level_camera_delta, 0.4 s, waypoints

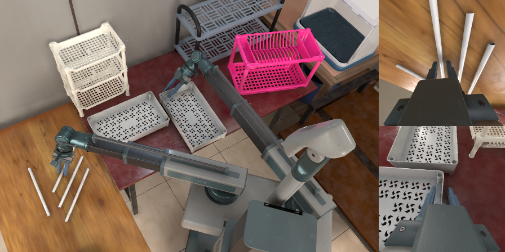R 16 1421 1048, -59 71 -38, -50 5 86, 30. L -440 1477 623, -22 95 -24, 96 16 -22, 22. Camera 2214, 8 85 51, 100 -9 0

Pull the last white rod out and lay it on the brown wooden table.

R511472508492501516500 L500490500504500520500
